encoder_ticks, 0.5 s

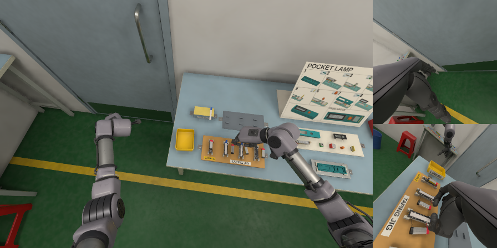R joints -14 38 113 61 -66 -45, 372 -341 880, 0 -1 -100, 59 81 0, 6, tips 15 31 108, 22 62 109, 5 43 73, -11 40 66, -27 37 59. L joints 33 -1 52 150 50 -150, 663 217 833, 3 20 -98, -93 -34 -10, 96, tips 15 12 123, 26 -105 124, 5 -106 125, -16 -106 122, -40 -102 103. Torso joints 554. Base. Camera 217 -18 1644, 40 -12 -91, -29 -96 0
1887,2475,3330,2744,1294,1538,6,15,31,108,22,62,109,5,43,73,-11,40,66,-27,37,59,2423,2036,2642,3757,2618,337,96,15,12,123,26,-105,124,5,-106,125,-16,-106,122,-40,-102,103,554,0,0,2048

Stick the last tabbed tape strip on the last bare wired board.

2091,2316,3188,2644,1152,1482,8,15,30,108,22,63,109,5,43,74,-11,40,66,-27,37,60,2424,2036,2640,3756,2618,337,96,15,12,123,26,-105,124,5,-106,125,-16,-106,122,-40,-102,103,554,0,0,2048
